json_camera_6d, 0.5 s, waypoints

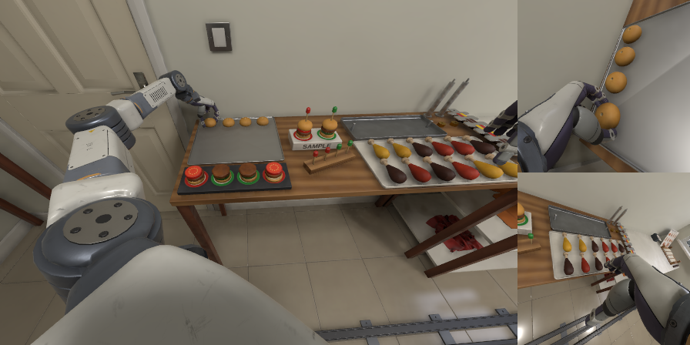R 460 -59 341, 0 68 73, 61 -58 54, 96, tips 15 -12 123, 21 106 124, 4 106 125, -13 107 122, -28 104 102. L -227 -238 826, 0 68 73, -66 55 -51, 50, tips 15 -12 125, 24 -77 125, 6 -77 125, -9 -40 61, -21 -40 55. Base. Head 38 47. Camera 473, 0 -68 -73
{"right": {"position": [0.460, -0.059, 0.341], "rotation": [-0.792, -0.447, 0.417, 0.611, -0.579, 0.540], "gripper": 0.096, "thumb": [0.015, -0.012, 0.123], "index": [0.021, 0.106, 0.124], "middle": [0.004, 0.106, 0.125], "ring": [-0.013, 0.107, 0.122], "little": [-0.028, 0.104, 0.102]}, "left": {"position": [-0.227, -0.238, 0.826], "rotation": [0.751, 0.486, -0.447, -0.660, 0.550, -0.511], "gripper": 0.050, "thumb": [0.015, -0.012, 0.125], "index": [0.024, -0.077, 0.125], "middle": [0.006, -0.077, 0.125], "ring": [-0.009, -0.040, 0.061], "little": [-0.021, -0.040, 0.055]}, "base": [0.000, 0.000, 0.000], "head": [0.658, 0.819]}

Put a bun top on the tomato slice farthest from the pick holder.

{"right": {"position": [0.460, -0.059, 0.340], "rotation": [-0.791, -0.447, 0.417, 0.611, -0.579, 0.539], "gripper": 0.096, "thumb": [0.015, -0.012, 0.123], "index": [0.021, 0.106, 0.124], "middle": [0.004, 0.106, 0.125], "ring": [-0.013, 0.107, 0.122], "little": [-0.028, 0.104, 0.102]}, "left": {"position": [-0.222, -0.172, 0.719], "rotation": [0.751, 0.484, -0.449, -0.660, 0.551, -0.511], "gripper": 0.033, "thumb": [0.015, -0.018, 0.124], "index": [0.024, -0.074, 0.124], "middle": [0.006, -0.074, 0.124], "ring": [-0.010, -0.041, 0.060], "little": [-0.021, -0.040, 0.054]}, "base": [0.000, 0.000, 0.000], "head": [0.658, 0.819]}
